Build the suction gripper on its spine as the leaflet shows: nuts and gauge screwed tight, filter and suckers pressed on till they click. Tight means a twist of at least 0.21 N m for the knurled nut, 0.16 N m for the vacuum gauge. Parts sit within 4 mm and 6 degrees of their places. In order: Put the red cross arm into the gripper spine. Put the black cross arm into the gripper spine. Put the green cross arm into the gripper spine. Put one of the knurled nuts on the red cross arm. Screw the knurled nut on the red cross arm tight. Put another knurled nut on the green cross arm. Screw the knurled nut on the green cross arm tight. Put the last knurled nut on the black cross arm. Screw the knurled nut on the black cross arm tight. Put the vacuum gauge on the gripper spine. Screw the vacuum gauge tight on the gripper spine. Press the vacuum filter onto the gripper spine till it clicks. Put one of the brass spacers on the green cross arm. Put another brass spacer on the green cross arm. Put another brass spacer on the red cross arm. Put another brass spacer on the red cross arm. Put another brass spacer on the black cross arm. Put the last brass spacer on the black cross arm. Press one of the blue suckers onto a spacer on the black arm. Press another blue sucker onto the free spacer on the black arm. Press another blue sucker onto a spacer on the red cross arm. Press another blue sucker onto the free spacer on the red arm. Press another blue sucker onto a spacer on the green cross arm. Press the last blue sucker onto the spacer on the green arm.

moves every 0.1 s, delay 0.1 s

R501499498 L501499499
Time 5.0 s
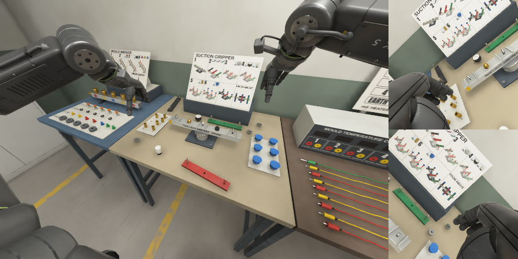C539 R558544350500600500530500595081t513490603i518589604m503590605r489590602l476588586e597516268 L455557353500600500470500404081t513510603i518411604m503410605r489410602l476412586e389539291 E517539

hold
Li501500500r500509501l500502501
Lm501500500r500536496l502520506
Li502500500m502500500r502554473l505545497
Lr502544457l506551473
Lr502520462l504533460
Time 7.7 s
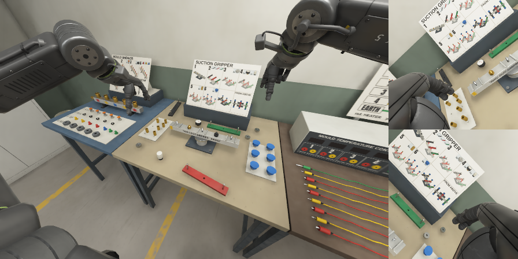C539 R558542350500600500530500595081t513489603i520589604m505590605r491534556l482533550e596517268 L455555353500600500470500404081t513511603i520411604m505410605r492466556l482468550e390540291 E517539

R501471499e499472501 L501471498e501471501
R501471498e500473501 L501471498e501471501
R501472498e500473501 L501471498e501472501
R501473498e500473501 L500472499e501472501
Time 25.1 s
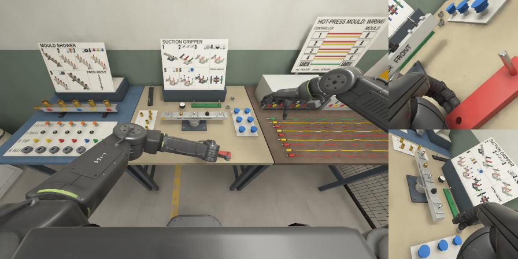C552 R583597349500600500436500577081t513489603i520589604m505590605r491534556l482533550e626559263 L525663337500600500483500401038t513486605i520436606m505436605r492466556l482467550e451589307 E500552

Lt500496500i500506500m500505500
Lt500500499i500501500m500501500
Lt501489498i499506499m500505498r500500499l500500499
Lt502477494i499511497m500510496r500500497l500500498
Lt503470491i499515496m499514495l501500498
Ll501500498
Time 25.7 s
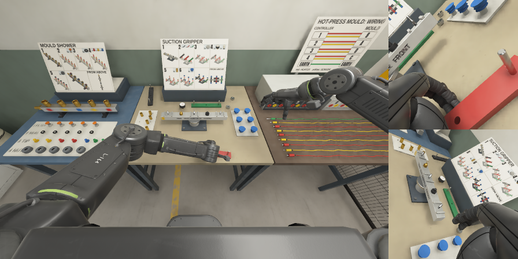C552 R583597349500600500436500577081t513489603i520589604m505590605r491534556l482533550e626559263 L525664337500600500483500401031t513483604i520439606m505439605r492466555l482467549e451589307 E500552

Lt503470490i498516496m499515495r500500498l501500498
L499495499r500500498
L499488499r500500498l500500498
L499478499
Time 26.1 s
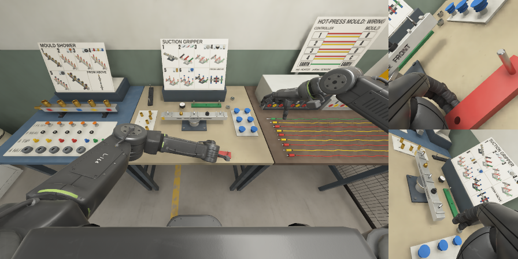C552 R583597349500600500436500577081t513489603i520589604m505590605r491534556l482533550e626559263 L525663337500600500483500401030t513483604i519440606m505440605r492466552l483467546e451589307 E500552

L499467499r500500498l500500498e495481509
L499456499
L499446499
L499439499t502470489i499516495r500499498l500499499e494462513
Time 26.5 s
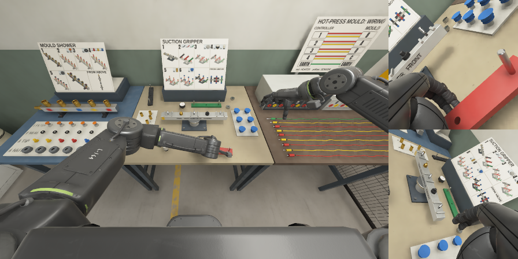C552 R583596349500600500436500577081t513489603i520589604m505590605r491534556l482533550e626559263 L525652337500600500483500401030t513483605i519440606m504440605r492467550l482467544e449584309 E500552

L500436499e497447515
L499438499e503434515
L499443499e505432511
L499452498e506440506
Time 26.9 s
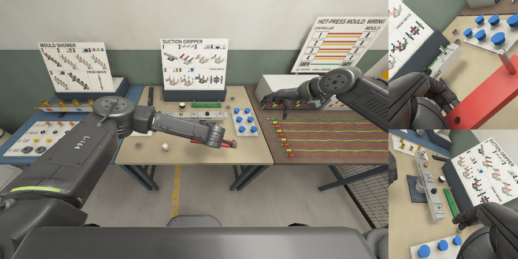C552 R583596349500600500436500577081t513489603i520589604m505590605r491534556l482533550e626559263 L525632337500600500483500401030t513483604i520440605m505440605r492466548l482466544e447569314 E500552

Re500497501 L499462499e505454502
L499474499e503471500
L499485499
hold
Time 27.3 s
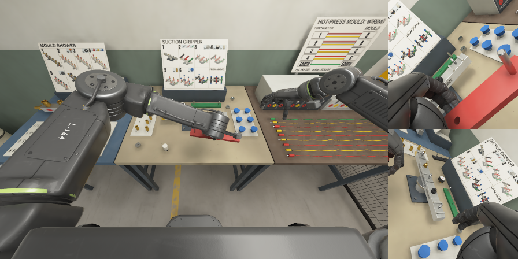C552 R583596349500600500436500577081t513489603i520589604m505590605r491534556l482533550e626558263 L525621337500600500483500401030t513483604i520440605m505440605r492466548l482466544e448552315 E500552

hold
hold
hold
B502500500
B506501500
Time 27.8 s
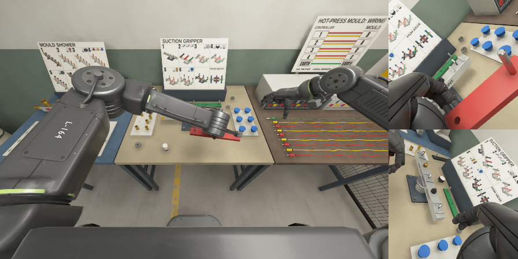C552 R583596349500600500436500577081t513489603i520589604m505590605r491534556l482533550e626558263 L525619337500600500483500401030t513483604i520440605m505440605r492466548l482466544e448550315 E500552

B512502500
B520503500
L498500501 B527503500
B533504500
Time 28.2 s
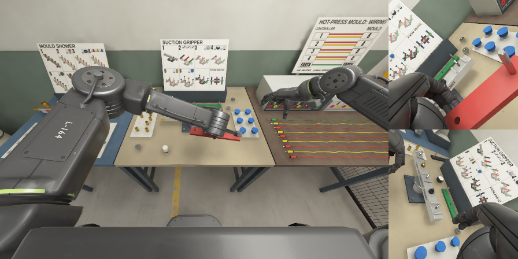C552 R582596349500600500436500577081t513489603i520589604m505590605r491534556l482533550e626559265 L525619338500600500483500401030t513483604i520440605m505440605r492466548l482466544e448551317 E500552

B538505500
B544506500
B549507499
B552507499
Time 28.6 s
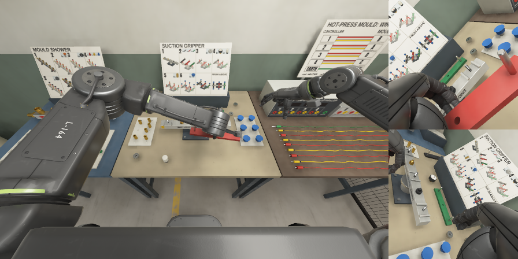C552 R582596349500600500436500577081t513489603i520589604m505590605r491534556l482533550e626558264 L525620337500600500483500401030t513483604i520440605m505440605r492466548l482466544e448551316 E500552

B555508500
B557508500
B559508500
B559508500
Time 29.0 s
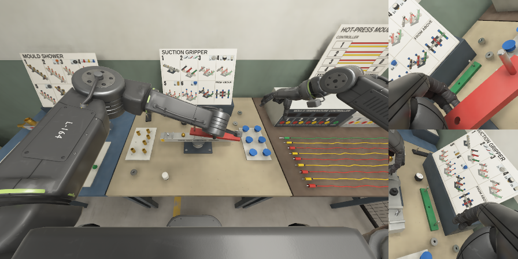C552 R583596349500600500436500577081t513489603i520589604m505590605r491534556l482533550e626558263 L525620337500600500483500401030t513483604i520440605m505440605r492466548l482466544e448551315 E500552

B559508500
B558508499
B556508499
B553507500
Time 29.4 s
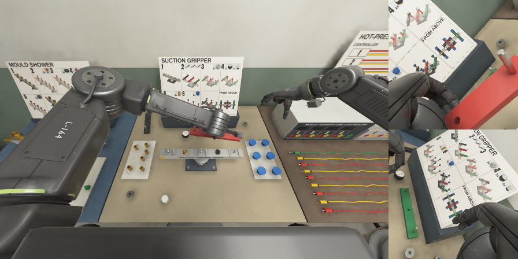C552 R583596349500600500436500577081t513489603i520589604m505590605r491534556l482533550e626558263 L525620337500600500483500401030t513483604i520440605m505440605r492466548l482466544e448550315 E500552

B550507500
B546506500
B540506500
B534505500
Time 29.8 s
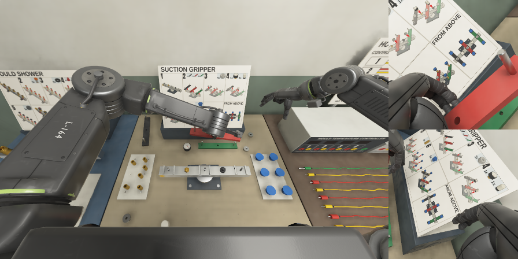C552 R583596348500600500436500577081t513489603i520589604m505590605r491534556l482533550e626558262 L525620337500600500483500401030t513483604i520440605m505440605r492466548l482466544e448550315 E500552

B529504500
B523503500
B515502500
B508501499
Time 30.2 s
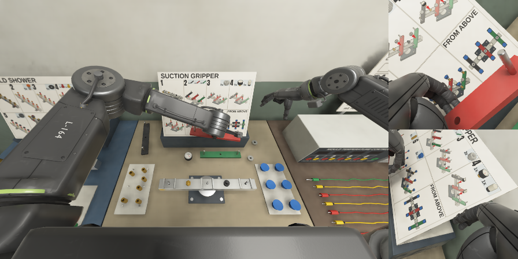C552 R583596348500600500436500577081t513489603i520589604m505590605r491534556l482533550e627558262 L525620337500600500483500401030t513483604i520440605m505440605r492466548l482466544e449550314 E500552

hold
hold
hold
hold
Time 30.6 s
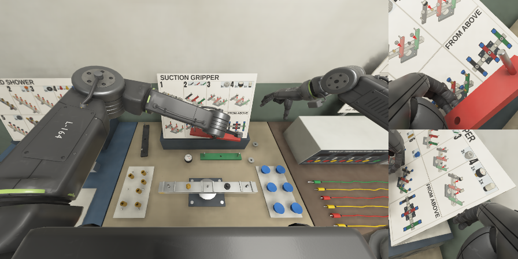C552 R583596348500600500436500577081t513489603i520589604m505590605r491534556l482533550e626558263 L525619337500600500483500401030t513483604i520440605m505440605r492466548l482466544e448550315 E500552

hold
hold
hold
hold
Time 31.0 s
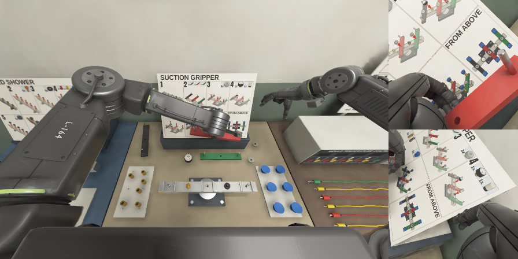C552 R583596349500600500436500577081t513489603i520589604m505590605r491534556l482533550e626558263 L525620337500600500483500401030t513483604i520440605m505440605r492466548l482466544e448551315 E500552

L498498494500503500500
L497499489500506500500
L496500482500511500500
L495501477500514500500
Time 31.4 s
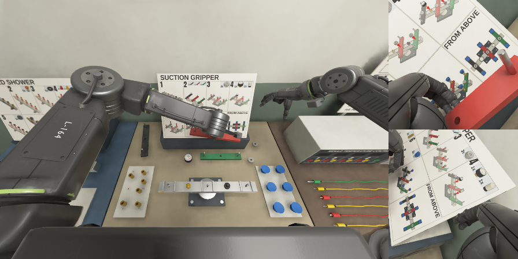C552 R583596349500600500436500577081t513489603i520589604m505590605r491534556l482533550e626558263 L525620336500600500481500402030t513483604i520440605m505440605r492466548l482466544e447550315 E500552

L494501472500518500500
L494501469500521500500
L493500468500524500500e483495498
L493500468500524500500e483493498
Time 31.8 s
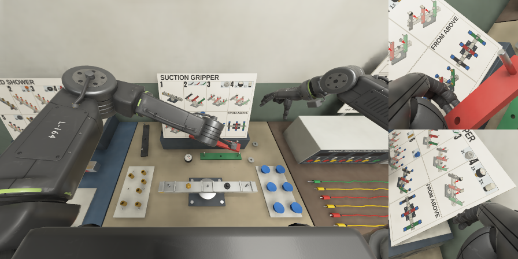C552 R583596349500600500436500577081t513489603i520589604m505590605r491534556l482533550e626558263 L523620328500600500463500407030t513483604i520440605m505440605r492466548l482466544e443550315 E500552

L493501469500525500500e483493498
L494501469499525500500e486495497
L494501470499525500500e487497497
L494501470499525500500e487496497
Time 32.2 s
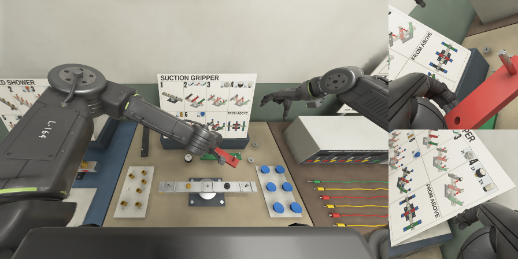C552 R583596349500600500436500577081t513489603i520589604m505590605r491534556l482533550e626558263 L521621318500600501438500422030t512483604i520440605m505440605r492466548l482466544e438549314 E500552

L494500471500524500500e488493498
L494502470500524500500e490494498
L494502470500524500500e492493498
L494503470499525500500e493492498
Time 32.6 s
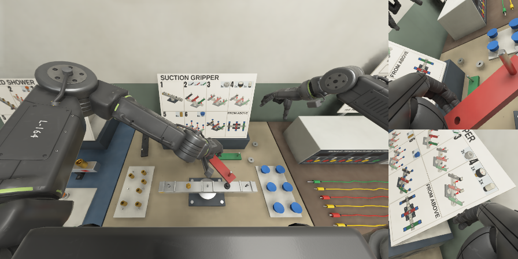C552 R583596349500600500436500577081t513489603i520589604m505590605r491534556l482533550e626558263 L520622308500600501418500442030t512483604i520440605m505440605r492466548l482466544e434547313 E500552

L494503470499525500500e496492498
L494505470499525500500e498492499
L494507469500524500500e501494500
L494509470500523500500e503496501
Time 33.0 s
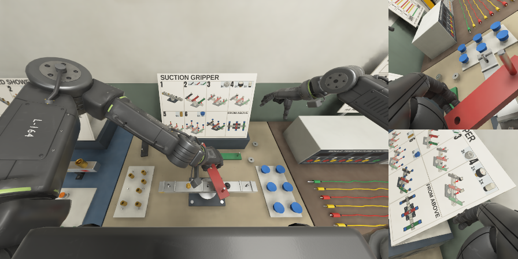C552 R583596349500600500436500577081t513489603i520589604m505590605r491534556l482533550e626558263 L518623298500600500405500468030t512483604i520440605m505440605r492466548l482466544e432545313 E500552

L494512473500521500500e506499501
L495514478500518500500e509502501
L496516486500513500500
L498515492500509500500
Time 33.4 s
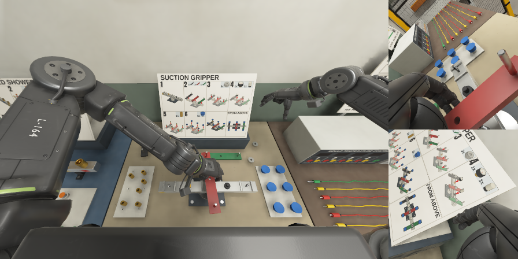C552 R583596349500600500436500577081t513489603i520589604m505590605r491534556l482533550e626558263 L516627290500600501400500493030t512483604i520440605m505440605r492466548l482466544e434545313 E500552

L498510496
hold
L499500498
hold
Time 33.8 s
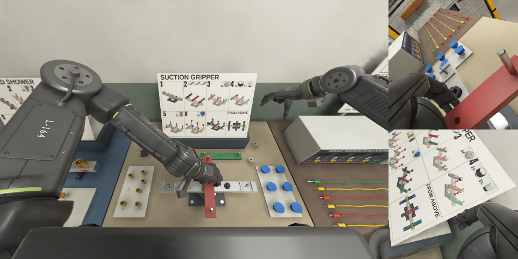C552 R583596349500600500436500577081t513489603i520589604m505590605r491534556l482533550e626558263 L516631288500600501400500500030t512483604i520440605m505440605r492466548l482466544e435547314 E500552

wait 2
L499499499
L500501500500499500500
L500504500
L500505500500498500500
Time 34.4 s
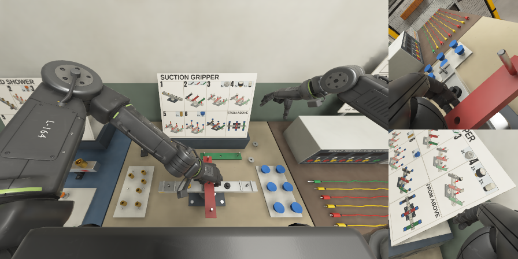C552 R583596349500600500436500577081t513489603i520589604m505590605r491534556l482533550e626558263 L516632288500600500400500500030t512483604i520440605m505440605r492466548l482466544e435547314 E500552

L500506499
L499505499
L499506499
L499498499
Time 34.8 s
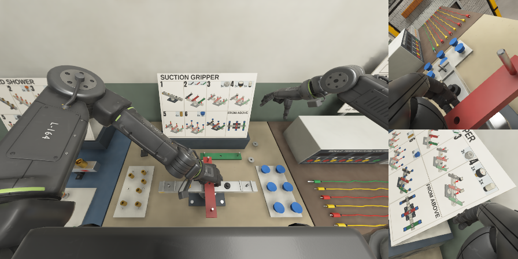C552 R583596349500600500436500577081t513489603i520589604m505590605r491534556l482533550e626558263 L516633288500600500400500499030t512483604i520440605m505440605r492466548l482466544e435550314 E500552

hold
Lt504470490i498516495m501514495r500499499l500499499
hold
hold
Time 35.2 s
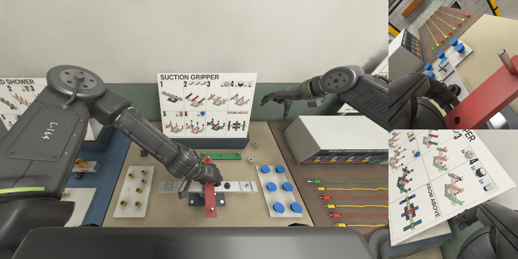C552 R583596349500600500436500577081t513489603i520589604m505590605r491534556l482533550e626558263 L516633288500600500400500498030t512483604i520441605m506440605r492465548l482465543e435550314 E500552

hold
L499495499
L499493499
L499493499
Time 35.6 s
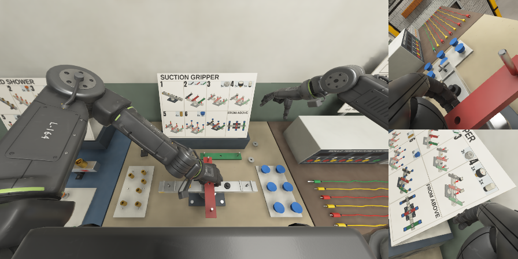C552 R583595349500600500436500577081t513489603i520589604m505590605r491534556l482533550e626558263 L516633288500600500400500498030t512483604i520441605m507440605r492465547l482465543e435550314 E500552

hold
hold
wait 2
L498500499501499499500
L497502499501499498500t505470490m498514495r499499500
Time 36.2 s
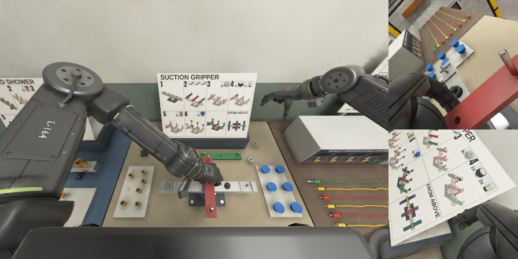C552 R583596349500600500436500577081t513489603i520589604m505590605r491534556l482533550e626558263 L516632288500600500400500498030t512483604i520441605m507440605r492465547l482465543e435548314 E500552

L497504498501499498500
L497505498
L498506498
L499506498
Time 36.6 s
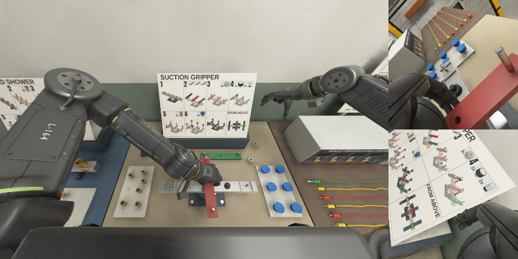C552 R583595349500600500436500577081t513489603i520589604m505590605r491534556l482533550e627558263 L516633288502600501400502497030t515483604i520440605m505441605r491464547l482465543e433551314 E500552

L499506499
L499505499
L499505499t501469489
L499505499
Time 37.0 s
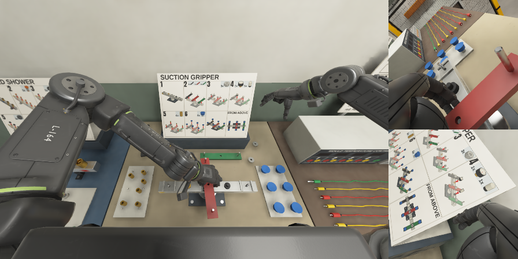C552 R583596349500600500436500577081t513489603i520589604m505590605r491534556l482533550e626558263 L516635288502600501400502497030t515483604i520440605m505441605r491464547l482465543e433554314 E500552

L499505499
L499506499
L499506499
L499505499
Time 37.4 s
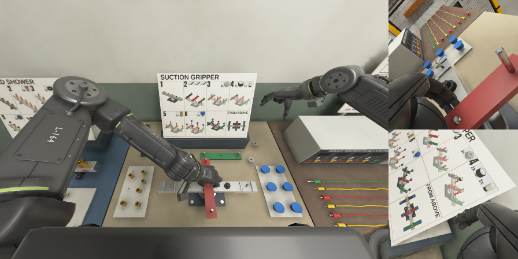C552 R583596349500600500436500577081t513489603i520589604m505590605r491534556l482533550e626558263 L516637288502600501400502497030t514483604i520440605m505441605r491464547l482465543e433556314 E500552

L499503499
hold
L499499499t502470490
hold
hold
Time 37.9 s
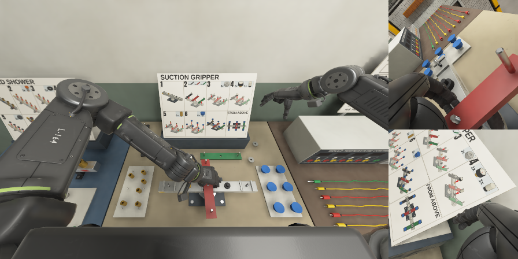C552 R583596349500600500436500577081t513489603i520589604m505590605r491534556l482533550e626558263 L516639288501600501400501497030t514483604i520440605m505441605r491464547l482465543e433557314 E500552

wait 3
Lt501480495i499511497m500509497
Lt500495499i500503499m500502499
Lt500501500i500499500m500499500
Lt500501500i500499500m500499500
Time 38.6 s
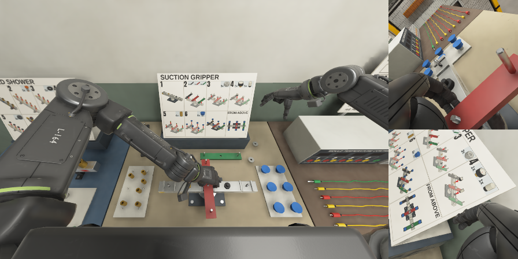C552 R583596349500600500436500577081t513489603i520589604m505590605r491534556l482533550e626558263 L516639288501600501400501497032t513484604i520440605m506440605r491464547l482465543e433557314 E500552

Lt500501500i500498500m500498500
Lt500502500i500498500m500498500
L499499499t500506500i500494500m500494500r500500501l500500501
L499498499t500503500i500497500m500497500r500501504
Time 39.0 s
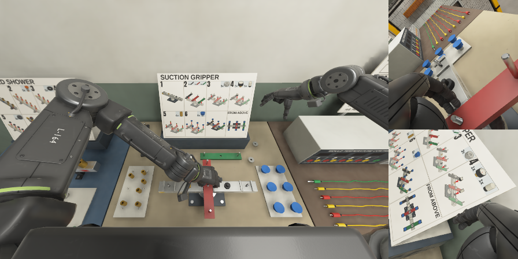C552 R583596349500600500436500577081t513489603i520589604m505590605r491534556l482533550e626558263 L516639288502600501400502497037t513486605i520437605m506437605r491464547l482465543e433557314 E500552

L499492499t500505500i500494500m500494500r500501503l500502504
L499484499r501503504l500501503
L496474501t499502500r500501503l501501504
L492467504500499500500r500501503l501501503
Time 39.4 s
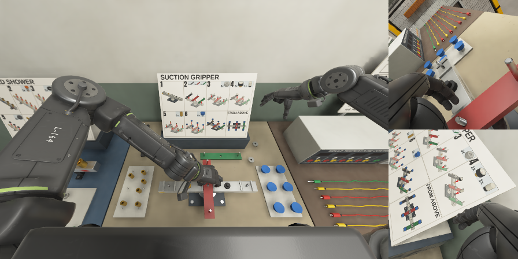C552 R583596349500600500436500577081t513489603i520589604m505590605r491534556l482533550e626558263 L516636288502600501400502497048t513492605i520431605m506431606r492466552l481466546e432555314 E500552

L479467515l501501503
L466472526500499500500r500500502
L455481536500499500500
L452487539500498500500
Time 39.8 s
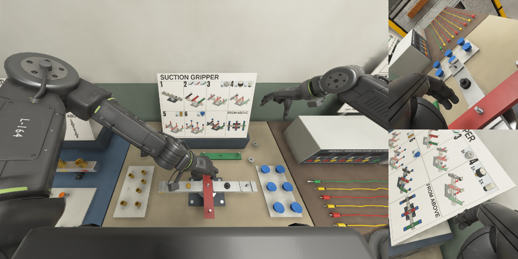C552 R583596349500600500436500577081t513489603i520589604m505590605r491534556l482533550e626558263 L508626294502600502400502496049t512492605i520430605m506430606r492467555l482467549e426542311 E500552

L459493533r500500501
L470496524
L478498518500499501500
L481498515
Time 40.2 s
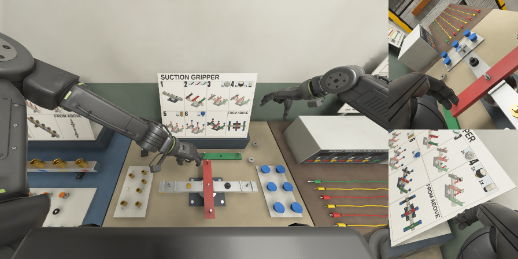C552 R583595349500600500436500577081t513489603i520589604m505590605r491534556l482533550e627558263 L496623305502600502400502495049t512492605i520430605m506430606r492467555l482467550e418530305 E500552

L482499514e499486494
L481499514500499501500e491495493
L480499515e481505492
L478499517
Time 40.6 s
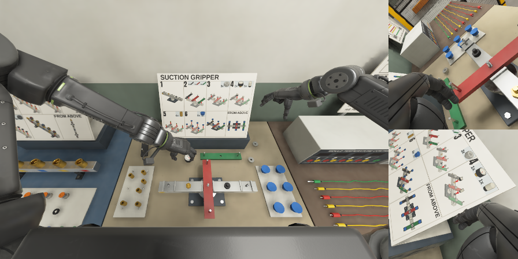C552 R583596349500600500436500577081t513489603i520589604m505590605r491534556l482533550e626558263 L490623310501600501400501494049t512492605i520430605m506430606r492467556l482467550e417525302 E500552

L477498517
L476499517500500500500e456537483
L470498522500499500500e453543477
L461498530500498500500e455546473
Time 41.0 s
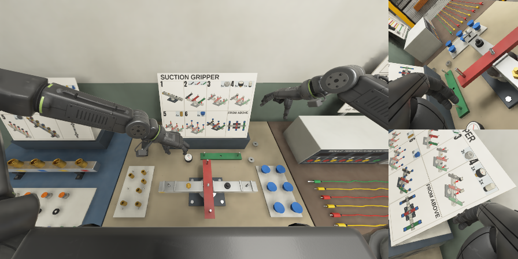C552 R583595349500600500436500577081t513489603i520589604m505590605r491534556l482533550e627558263 L483622316501600501400501493049t512492605i520430605m506430606r492467556l482467550e405533298 E500552

L452497537
L447497541500498500500
L447497542500498500500
L448497542500498500500
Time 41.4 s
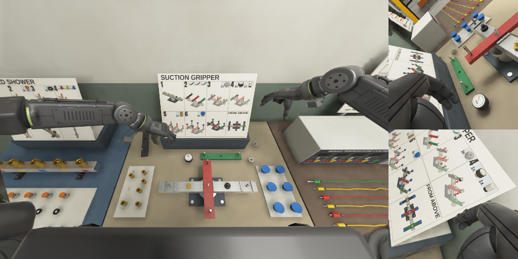C552 R583596349500600500436500577081t513489603i520589604m505590605r491534556l482533550e627558263 L468622329501600501400501491049t512492605i520430605m506430606r492467556l482467550e391547289 E500552

L448497542500498501500
L448497542500498501500e499507499
L448499542500498501500e503506504
L449502542500498501500e508509511
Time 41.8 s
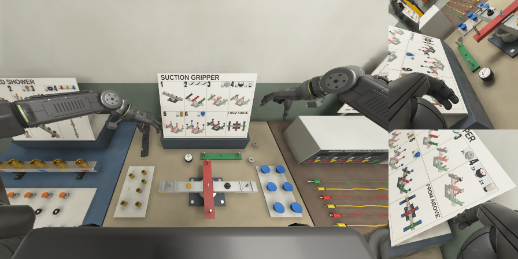C552 R583596349500600500436500577081t513489603i520589604m505590605r491534556l482533550e627558263 L451621343501600500401501489049t512492605i520430605m506430606r492467556l482467550e388551285 E500552

L451511541500498501500e512512516
L454523538501498501500
L463536531501498501500
L473548522501498501500
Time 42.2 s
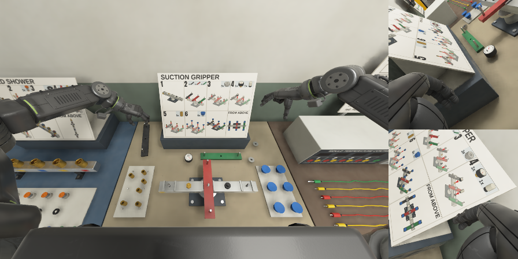C552 R583595349500600500436500577081t513489603i520589604m505590605r491534556l482533550e627558263 L435625357501600500401501487049t512492605i520430605m506430606r492467556l482467550e391555289 E500552

L484552513
L493550506
L498541502501499502500
L501532500
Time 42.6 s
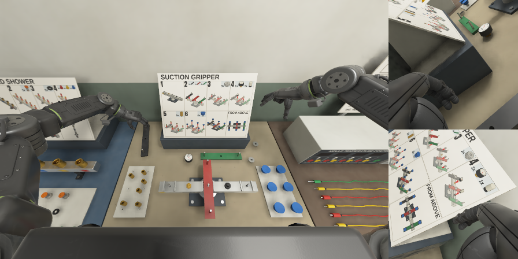C552 R583595349500600500436500577081t513489603i520589604m505590605r491534556l482533550e627558263 L429641362501600500401501485049t512492605i520430605m506430606r492467556l482467550e397566294 E500552

L501521499
hold
hold
hold
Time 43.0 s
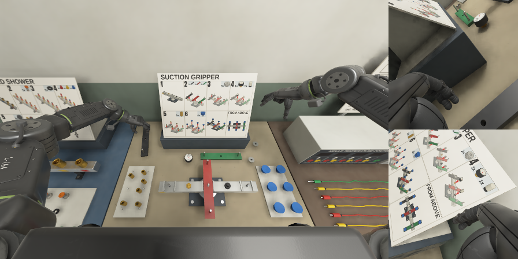C552 R583595349500600500436500577081t513489603i520589604m505590605r491534556l482533550e627558263 L429648362500600500401500485049t512492605i520430605m506430606r492467556l482467550e400571295 E500552

hold
hold
hold
L501499499
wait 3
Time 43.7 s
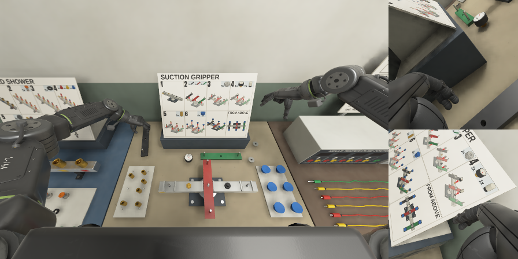C552 R583595349500600500436500577081t513489603i520589604m505590605r491534556l482533550e627558263 L429648362500600500401500485049t512492605i520430605m506430606r492467556l482467550e400571295 E500552

L502502494
L504507490500499499500
L503515489
L502523491499499500500
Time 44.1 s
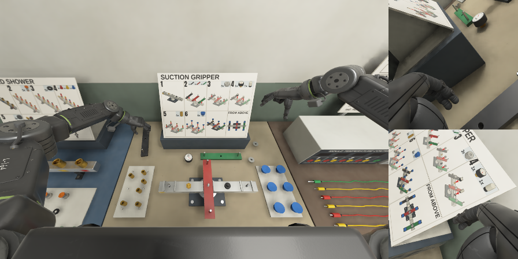C552 R583595349500600500436500577081t513489603i520589604m505590605r491534556l482533550e627558263 L430650360500600500401500484049t512492605i520430605m506430606r492467556l482467550e399571295 E500552

L501527495
L501529497t500497500i500503500m500503500
L501524498t500495500i500505500m500505500
L500518499i500505500m500505500
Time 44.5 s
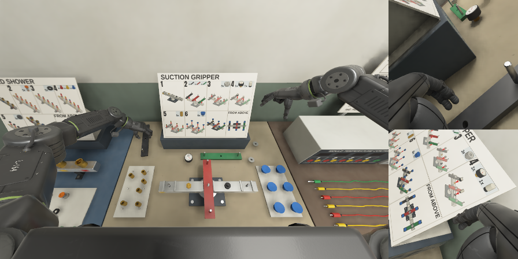C552 R583595349500600500436500577081t513489603i520589604m505590605r491534556l482533550e627558263 L430659359500600499401500484047t512491605i520432605m506431606r492467556l482467550e402576295 E500552

L500511498t500495500i500505500m500506500
L500505498t500496500i500505500m500506500
Lt500496500i500505500m500506500
Lt500496500i500505500m500506500
